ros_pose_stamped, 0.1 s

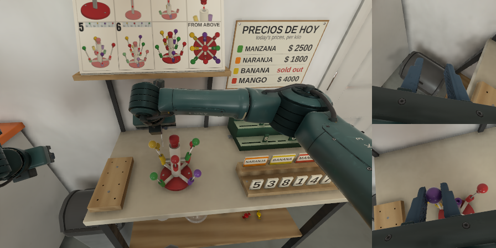R 544 44 189, 63 -4 -78, -1 -100 4, 23. L 475 404 138, 70 29 -65, 38 -92 0, 37. Base. Head -5 35. Camera 117 -7 496, 81 -7 -58, -8 -100 0
right_pose: {position: {x: 0.5437, y: 0.0437, z: 0.1888}, orientation: {x: 0.942, y: 0.003, z: 0.334, w: 0.022}}
right_gripper: {position: 0.0234}
left_pose: {position: {x: 0.4752, y: 0.4044, z: 0.1380}, orientation: {x: -0.891, y: -0.177, z: -0.411, w: 0.081}}
left_gripper: {position: 0.0367}
base: {forward: 0.0000, left: 0.0000, turn_left: 0.000}
head: {pan: -0.083, tilt: 0.614}

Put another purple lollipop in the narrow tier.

right_pose: {position: {x: 0.5550, y: 0.0089, z: 0.1941}, orientation: {x: 0.947, y: -0.053, z: 0.314, w: 0.044}}
right_gripper: {position: 0.0196}
left_pose: {position: {x: 0.4752, y: 0.4046, z: 0.1378}, orientation: {x: -0.891, y: -0.177, z: -0.411, w: 0.081}}
base: {forward: -0.0001, left: -0.0001, turn_left: 0.000}
